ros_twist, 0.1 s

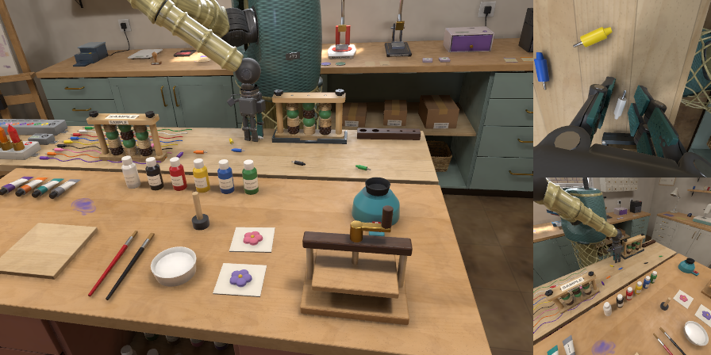R 500 -241 860, 0 0 -100, -79 61 0, 32. Base. Camera 1823 -444 1467, -85 15 -51, 22 97 -7

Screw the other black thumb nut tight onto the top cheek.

twist: {linear: {x: 0.000, y: 0.000, z: 0.000}, angular: {x: 0.00, y: 0.00, z: 0.00}}
gripper: {position: 0.033}
cmd_vel: {linear: {x: 0.000, y: 0.000}, angular: {z: 0.00}}
